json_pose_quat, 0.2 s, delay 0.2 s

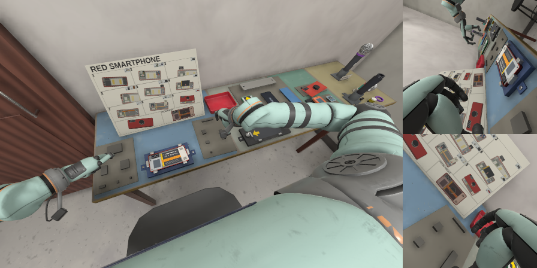R 370 -214 119, 0 -1 -100, 100 4 0, 40, tips 12 3 98, 12 76 98, 5 36 62. L 365 213 111, 47 -24 -85, -24 89 -38, 27, tips 13 -12 90, 13 -67 91, 5 -37 62. Base. Head -20 54. Camera 92 -14 583, 49 -21 -85, -34 -94 3
{"right": {"position": [0.370, -0.214, 0.119], "rotation": [0.004, 0.692, 0.722, 0.000], "gripper": 0.040, "thumb": [0.012, 0.003, 0.098], "index": [0.012, 0.076, 0.098], "middle": [0.005, 0.036, 0.062]}, "left": {"position": [0.365, 0.213, 0.111], "rotation": [0.222, -0.166, 0.947, -0.163], "gripper": 0.027, "thumb": [0.013, -0.012, 0.090], "index": [0.013, -0.067, 0.091], "middle": [0.005, -0.037, 0.062]}, "base": [0.000, 0.000, 0.000], "head": [-0.351, 0.951]}

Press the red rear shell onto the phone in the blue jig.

{"right": {"position": [0.370, -0.220, 0.117], "rotation": [0.001, 0.692, 0.722, 0.002], "index": [0.013, 0.076, 0.098]}, "left": {"position": [0.365, 0.207, 0.112], "rotation": [0.222, -0.165, 0.947, -0.161], "thumb": [0.013, -0.013, 0.090], "middle": [0.005, -0.036, 0.061]}, "base": [-0.002, -0.090, -0.002]}
